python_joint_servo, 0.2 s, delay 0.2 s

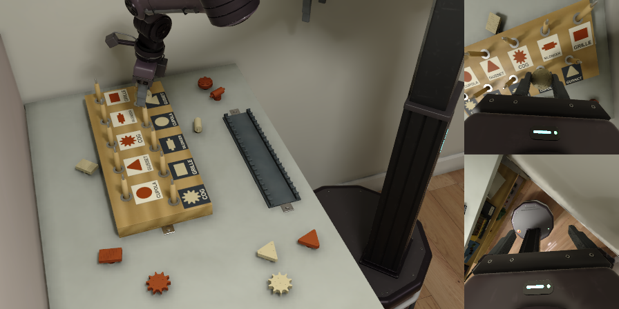R joints -27 11 -21 132 -1 -103 25, 278 -131 988, 0 0 -100, 0 -100 0, 110. L joints 59 58 -84 81 -58 -21 130, 518 374 931, 19 8 -98, 40 -92 0, 41. Torso joints 910. Base. Camera -206 1250 1788, 34 -64 -69, -88 -48 0
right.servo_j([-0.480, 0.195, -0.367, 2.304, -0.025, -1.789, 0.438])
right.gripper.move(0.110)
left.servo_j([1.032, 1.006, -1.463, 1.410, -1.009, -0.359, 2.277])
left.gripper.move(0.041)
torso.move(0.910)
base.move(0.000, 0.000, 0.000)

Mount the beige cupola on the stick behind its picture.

right.servo_j([-0.474, 0.193, -0.368, 2.300, -0.025, -1.792, 0.438])
left.servo_j([1.002, 0.973, -1.473, 1.347, -0.960, -0.351, 2.242])
left.gripper.move(0.032)
